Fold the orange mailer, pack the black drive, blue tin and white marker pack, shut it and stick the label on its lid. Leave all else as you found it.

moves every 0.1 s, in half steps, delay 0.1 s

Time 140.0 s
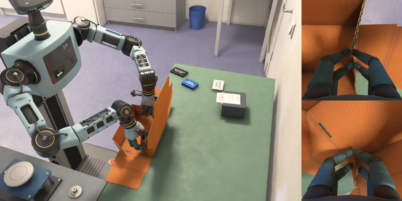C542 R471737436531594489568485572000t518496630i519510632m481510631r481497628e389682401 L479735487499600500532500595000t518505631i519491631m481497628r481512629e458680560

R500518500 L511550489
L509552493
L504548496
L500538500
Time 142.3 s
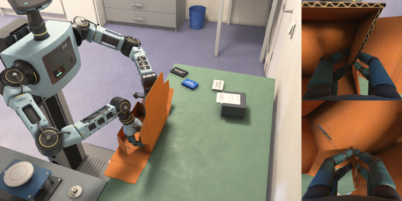C542 R469738443531594487572485568000t518496630i519510632m481509631r481496628e391684404 L481742491500600500536500593000t518504630i519491630m481498628r481512629e457682563

R501506508t501507497i500485493m500488495r500510496 L499528508
R501504508t500502499i500495498m500496499r500503499 L499528506
R499496508502494504500t500499500i500501500m500501500r500499500 L500528504
R499484508499486506500t500497500i500503500m500503500r500497500
R496452504495468510500t500495500i500505500m500505500r500496500 L500528504
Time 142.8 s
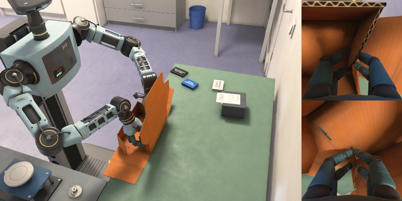C542 R469738443531594487571486569000t518495631i519511633m481510631r481495629e392684404 L481742491499600500536500593000t518504630i519491630m481498628r481512629e457682563

R494420499489450513500t500480500i500516498m500517500r500482501
R486404497484436514500t500474500i500525498m500527500r500465500
R481404490484428514500t501474500m500522500r500461499
R468430477493410513500i500513499r500478500
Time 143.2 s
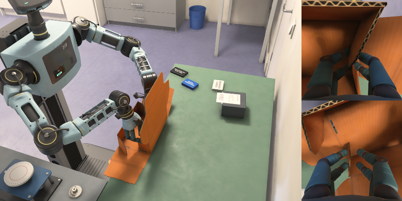C542 R467728444529595490555492583029t518478631i519524632m481524631r481479630e393679402 L481742491499600501536500593000t518504630i519491630m481498628r481512629e457682562

R456456459501390510500r500496501e440456439
R440478437509374509500t500498500r500506501e409458428
R430488422513366507500
R434494419515364506500
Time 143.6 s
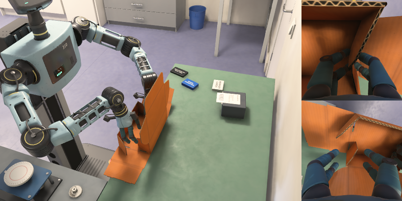C542 R461719439525597503504496600057t519463631i519537631m481537631r481459631e385672393 L481742490499600500536500593000t518504630i519491630m481498628r481512629e457682562

R446502422516366504500
R471532435517382492500 L498524504500500502500
R491564449516402480500 L497518506
R508584467517422472500 L497514506
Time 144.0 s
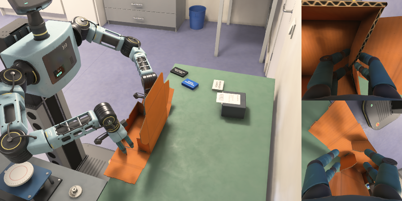C542 R451720427513596525437488577058t519463631i519537631m481537631r481463631e373669387 L481742490499600500536500593000t518504630i519491630m481498628r481512629e457682562

R517586488515440471500 L497510506
R529568533510460479500 L497508506
R536546574
R540528597
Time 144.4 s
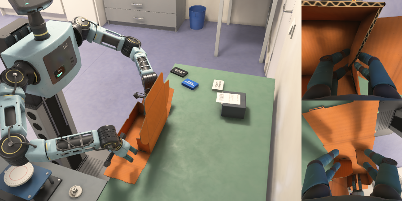C542 R453732424514591539412493547058t519463631i519537631m481537631r481463631e371674388 L481741490499600500536500593000t518504630i519490631m481498628r481512629e457682563

R536516592 L498510504
R527508567 L498516504
L496520500
R505502513 L496524502
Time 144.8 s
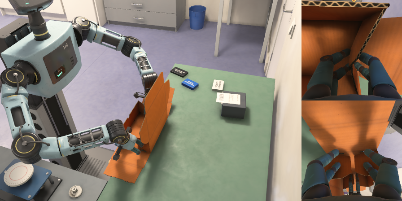C542 R458736436514590540410495544058t519463631i519537631m481538631r481463631e379678392 L481741491499600501536500593000t518505631i519491631m481498628r481513629e457682563

R495498489 L496528502
R479490453e470482479
R458482419496506498500e442470464 L496528502
R431474396487524491500e395452449
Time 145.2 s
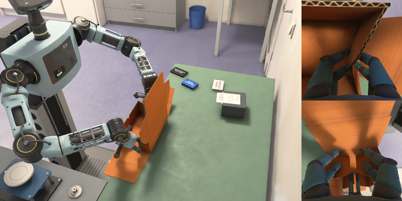C542 R459736438515590540410495544058t519463631i519537631m481536631r481463631e378678392 L481742491499600500536500593000t518505630i519491630m481498628r481512629e457682563

R405470389476544483500
R388472402466558476500
R382480417461558472500
R388498436459548466500
